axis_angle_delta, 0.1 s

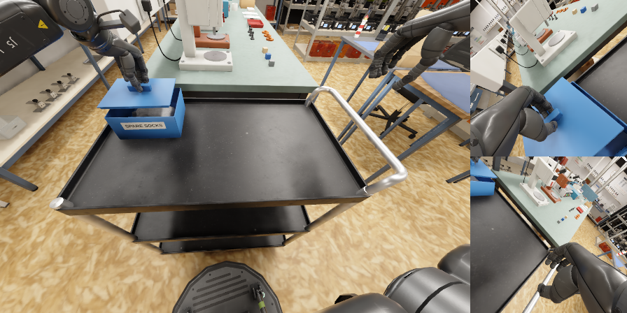R 426 -452 1083, 0 0 -100, 100 9 0, 40, tips 15 19 124, 21 75 125, 4 74 126, -13 75 122, -28 77 109. L 696 113 976, 0 0 -100, -95 31 0, 11, tips 16 -31 124, 21 -58 126, 4 -56 125, -13 -53 122, -27 -53 109. Base. Head -16 40. Camera 177 -25 1226, 59 -21 -78, -26 -96 5

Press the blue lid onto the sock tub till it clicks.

right position: 0.0 0.0 0.0; gripper: 4.0; thumb: 0.0 0.0 0.0; index: 0.0 0.0 0.0; middle: 0.0 0.0 0.0; ring: 0.0 0.0 0.0; little: 0.0 0.0 0.0
left position: -0.9 -0.4 -0.3; rotation: 0.12 0.11 -0.99 0.5; gripper: 0.0; thumb: -0.1 -1.5 -0.5; index: 0.0 0.9 -0.3; middle: 0.0 0.3 -0.2; ring: 0.1 0.3 -0.2; little: 0.0 0.0 0.0
